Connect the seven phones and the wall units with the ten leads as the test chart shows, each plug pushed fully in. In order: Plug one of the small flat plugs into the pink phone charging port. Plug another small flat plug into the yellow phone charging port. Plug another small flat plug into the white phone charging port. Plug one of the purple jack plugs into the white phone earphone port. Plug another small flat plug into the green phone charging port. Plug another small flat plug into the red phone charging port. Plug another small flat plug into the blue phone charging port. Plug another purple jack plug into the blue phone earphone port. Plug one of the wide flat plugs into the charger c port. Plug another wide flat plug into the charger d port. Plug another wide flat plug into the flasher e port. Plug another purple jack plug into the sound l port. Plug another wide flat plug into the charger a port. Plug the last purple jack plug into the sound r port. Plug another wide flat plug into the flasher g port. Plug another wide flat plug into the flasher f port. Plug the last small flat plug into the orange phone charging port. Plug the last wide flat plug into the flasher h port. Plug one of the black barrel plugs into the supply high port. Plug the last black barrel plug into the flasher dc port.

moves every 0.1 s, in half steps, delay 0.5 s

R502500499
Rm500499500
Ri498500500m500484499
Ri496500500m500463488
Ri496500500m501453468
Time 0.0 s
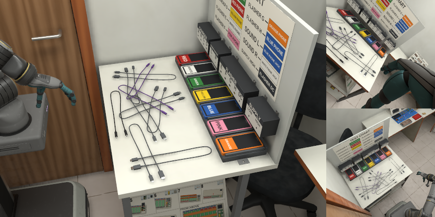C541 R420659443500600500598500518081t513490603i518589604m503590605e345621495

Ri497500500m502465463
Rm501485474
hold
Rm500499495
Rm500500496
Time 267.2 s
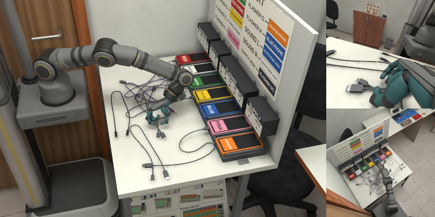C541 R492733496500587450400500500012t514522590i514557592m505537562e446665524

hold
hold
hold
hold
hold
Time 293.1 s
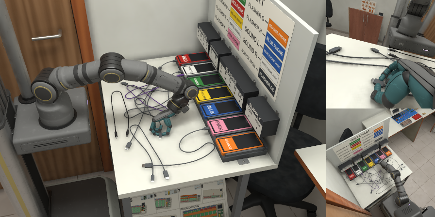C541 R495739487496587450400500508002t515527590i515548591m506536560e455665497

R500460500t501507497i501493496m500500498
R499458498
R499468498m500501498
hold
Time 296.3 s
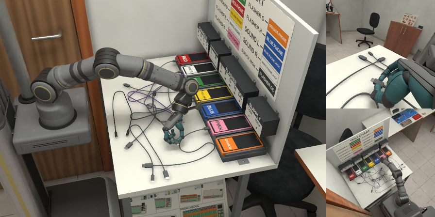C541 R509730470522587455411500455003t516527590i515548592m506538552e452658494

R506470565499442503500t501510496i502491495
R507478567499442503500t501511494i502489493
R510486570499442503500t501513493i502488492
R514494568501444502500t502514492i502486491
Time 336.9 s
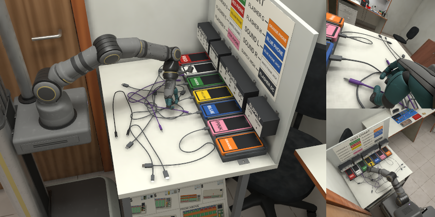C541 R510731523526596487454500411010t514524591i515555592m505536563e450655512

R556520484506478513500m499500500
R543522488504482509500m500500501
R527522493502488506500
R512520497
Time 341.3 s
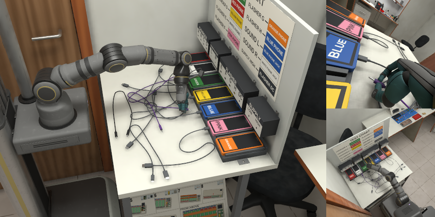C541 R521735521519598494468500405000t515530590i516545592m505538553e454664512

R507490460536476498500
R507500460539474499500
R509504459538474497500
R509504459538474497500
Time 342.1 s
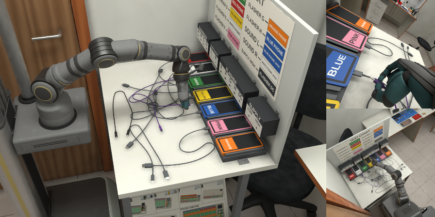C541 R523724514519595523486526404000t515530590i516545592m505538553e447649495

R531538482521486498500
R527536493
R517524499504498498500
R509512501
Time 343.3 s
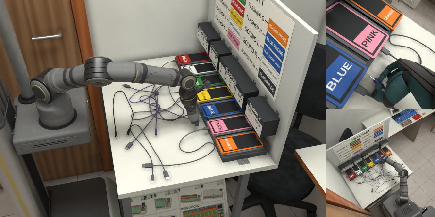C541 R530732505512581558509557418000t515530590i516545592m505538553e447656480

R511500504500482511500
R507500501499486507500
hold
hold
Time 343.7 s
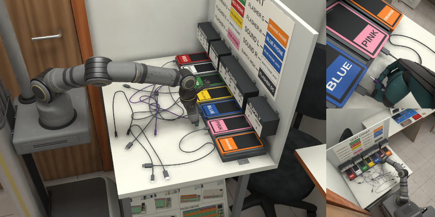C541 R530732505511581558510557418000t515530590i516545592m505538553e447657480

hold
hold
hold
hold
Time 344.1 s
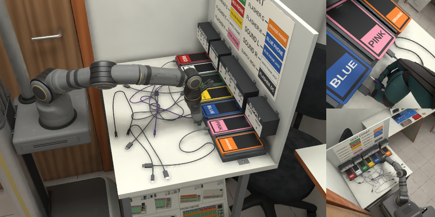C541 R532732506500581558515557420000t515530590i516545592m505538553e451662482

hold
hold
hold
Rt501510495i501491493
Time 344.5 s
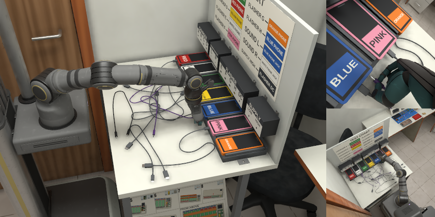C541 R532732506499582558515557419000t515530590i516545592m505538553e451662482

R502498499501498502500i502490493
Rt501512494i501489492
R504498500i501489493
R505500502
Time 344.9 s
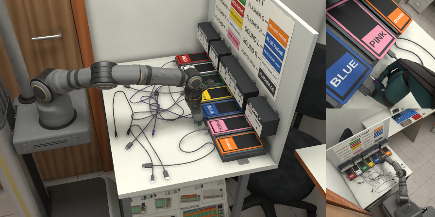C541 R532732506499582558515557419000t515530590i516545592m505538553e451662482

R507500501
R507500501
hold
hold
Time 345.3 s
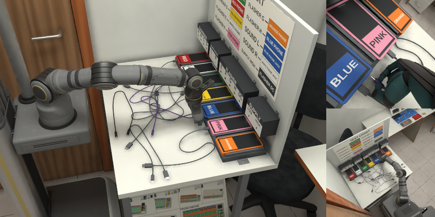C541 R532732506498581558516558420000t515530590i516545591m505538553e451662483

hold
hold
hold
Rt503516491i504485489
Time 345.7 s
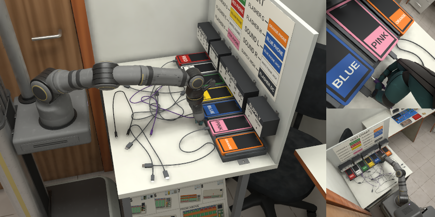C541 R533732506498581558516558420000t515530590i516545592m505538553e452663483

R502500499t503517490i504484488
R504500500i504483488
R505502502t503517490
R508502503
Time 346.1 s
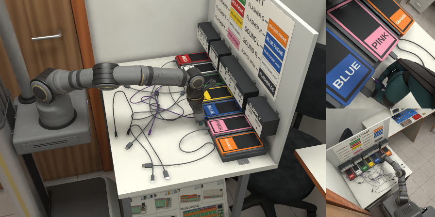C541 R533732506498581558516558420000t514530590i516545592m505538553e452664484

R510502502
R510500502
R510500502
R510500502
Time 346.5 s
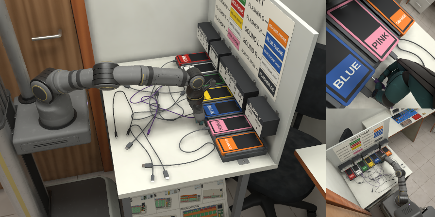C541 R533732506498581558516558420000t515530590i516545592m505538553e452664484

R511500504
R512500503
R512500503
R511500504
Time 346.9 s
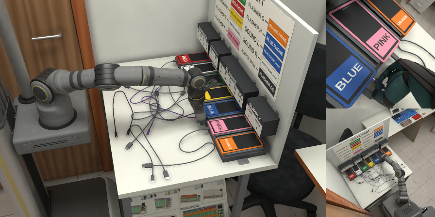C541 R534732507498581558516558420000t514530590i516545592m505538553e453665485

hold
hold
hold
hold
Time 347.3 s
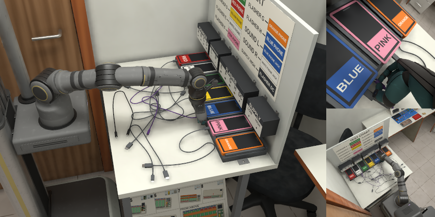C541 R535732507498581558515558420000t513531590i516545592m505538553e453667486

R503500501t503513493i503487491
Rt501504498i501496498
R502500499t500499500i500501500
R500500500t500499500i500501500
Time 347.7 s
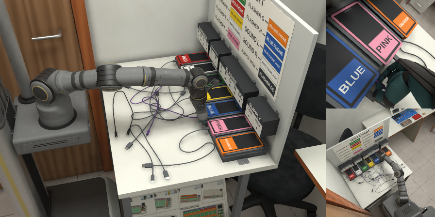C541 R536732507498581558516558420000t513531590i516545592m505538553e454667487

R493500499t500498500i500501500
R484500498t500498500i499502500
R472500495t500494500i499508499m500500502
R467498495t501492501i499510499m500499505
R473498494t501496500i499506499m500500505
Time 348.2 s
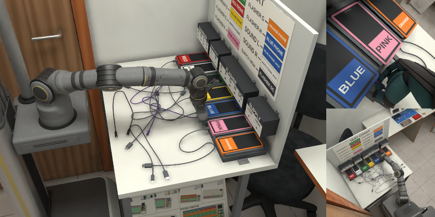C541 R536732507498581558516558420000t513530590i516546593m505538553e454667487

Rt501501500i500501500m500500505
R496500500m500500504
Rm500499503
Rm500500502
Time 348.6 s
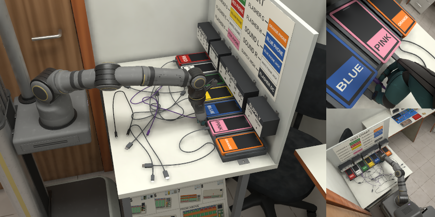C541 R533732506498581558516558420007t513525590i515552592m505537554e451663483

hold
Rm500500501
hold
hold
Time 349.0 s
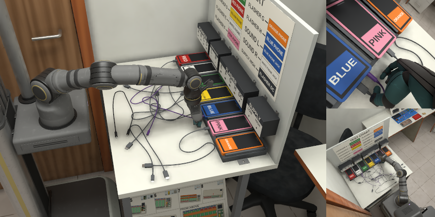C541 R531732506498581558516558420009t514524591i515555592m505537561e450661482

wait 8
R497488499
R495474498
R483460496
R472450495
R457424490
R449400487
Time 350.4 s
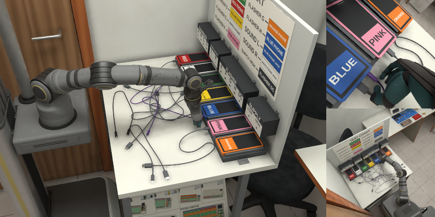C541 R531732506498581558516558420008t514524591i515555592m505536562e450661482

R444382485
R444382487
R459416491
hold
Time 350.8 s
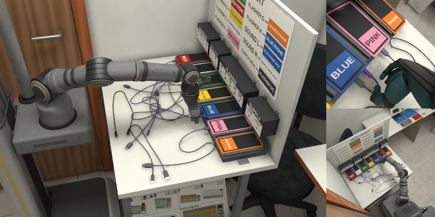C541 R526723505498581558516558420008t514524591i515555592m505536562e446655479

hold
hold
R500498500
hold
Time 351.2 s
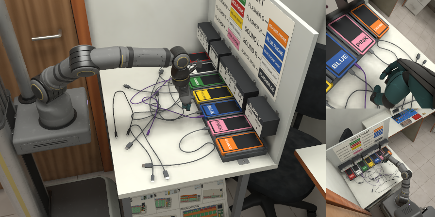C541 R517704503499582558516557420009t514524591i515555592m505536562e435643478

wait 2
B500508500
B500522500
B500537500
B500548500
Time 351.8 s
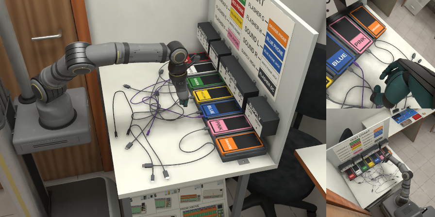C541 R516703503498581558516558420009t514524591i515555592m505536562e435642478

B500554500
B500553500
B500547500
B500536500
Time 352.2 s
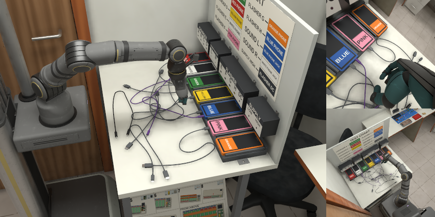C541 R515703511498581558516558420009t514524591i515555592m505536562e433642486

B500520500
hold
hold
R501500497
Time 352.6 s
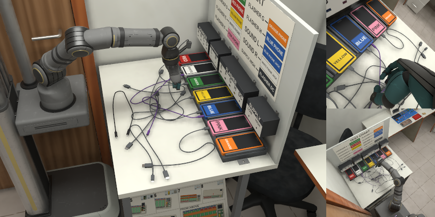C541 R510703533498581558516557420009t514524591i515555592m505536562e428642507

hold
hold
hold
hold
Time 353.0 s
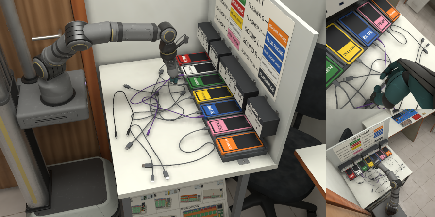C541 R509703537498581558516558420009t514524591i515555592m505536562e427642512

hold
hold
hold
hold
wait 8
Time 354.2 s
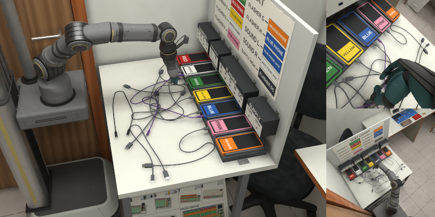C541 R509703538498581558516558420009t514524591i515555592m505536562e427642512

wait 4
R497504512495488498500i500499500
R491508525487476495500t500503499i500497499m500500499
R487512545479460492500t500501500i500499500m500501500
R481514558476450489500t501503499i501497499m500500499
R476514567474446485500t500500501i500501500m500500501
R474512572475444482500t500499500i500501500
R471512575476442480500
R470516578477442477500
R469520579479444476500
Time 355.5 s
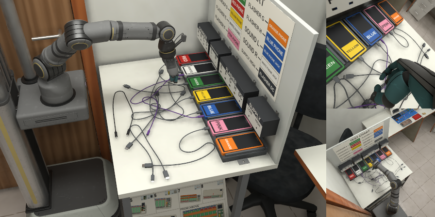C541 R507704541494585552527552419006t514526590i515553591m505537562e426641514

R469526579482444473500
R470536576484444472500
R471546574486444471500
R470562572491446473500
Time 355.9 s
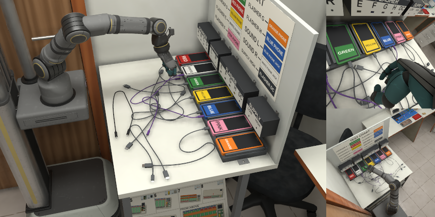C541 R502707554487594533561533428007t514525590i515554591m505537563e423635520

R471576569494452476500
R475578559497468484500
R481570543
R489546524
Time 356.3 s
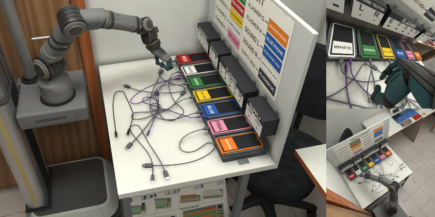C541 R497713568494598518586514451007t514525590i515554591m505537563e420632525

hold
hold
hold
hold
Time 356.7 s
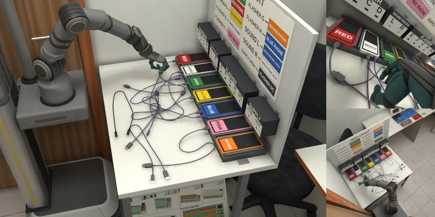C541 R493724578503599513596501473007t514525590i515554591m505537563e422633528

hold
hold
R504520505
R506542508
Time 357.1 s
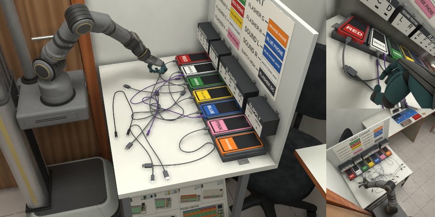C541 R492730581504599514597500475007t514525590i515554591m505537563e426635530

R507550510
R506544508
R502532506
R502522504
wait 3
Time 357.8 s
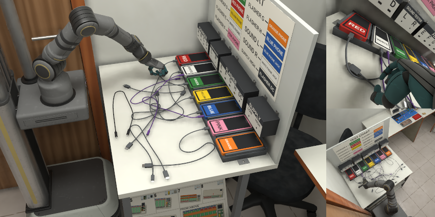C541 R493735582504599514597500475007t514525590i515554591m505537563e430638531

Ri499500501
Ri499500502
Rt500501501
R499500498t500501500i500500501
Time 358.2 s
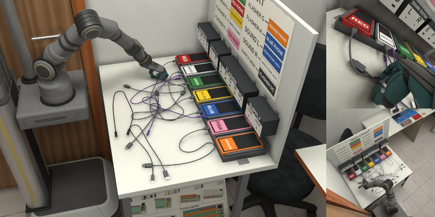C541 R493739583504599514597500475007t514525590i515553591m505537563e432641532

R498494496t501500500
R496494491t500501500i500499500
R496496486t501504498i501495498m500500498
R496502486t501508496i502492496m500500497
R499506492t500499501i500500501m500500499
R500506496t499498502i499503502m500500502
Rm500500502
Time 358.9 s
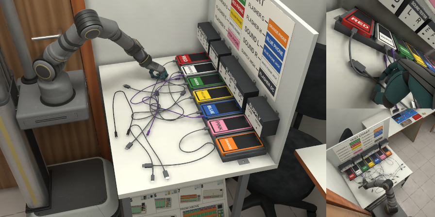C541 R493739583504599514597500475006t515526590i515553592m505537563e432640532

hold
hold
Rt500499500
Rt500506500i500495500
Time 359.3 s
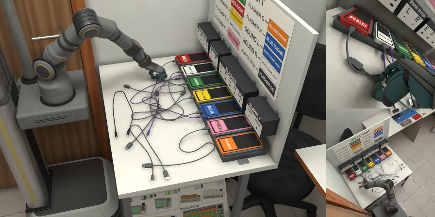C541 R492739581504599514597500475000t515531588i516548589m505537560e431640531

hold
Rt500505500i501495500
Rt500503500i501495500
Rt500503500i501495500
Rt500504500i500495499
R500502500t500500499i500499499
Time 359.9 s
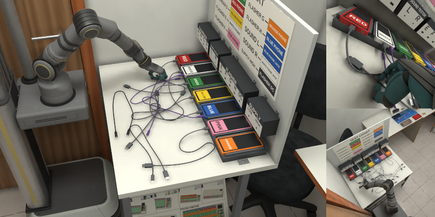C541 R492739581504599514597500475002t515529590i515550592m505537562e431640531

Rt501504497i501495497m500500499
Rt501508495i502492495m500500497
Rt501510495i502490494
Rt501510495i501490494m500500497
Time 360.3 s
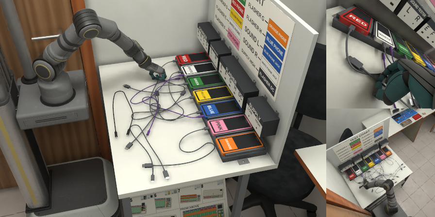C541 R492739581504599514597500475000t515533591i516545593m505537562e431640531

Rm500500497
R501498497
R500494496m500500497e499500492
R499488492
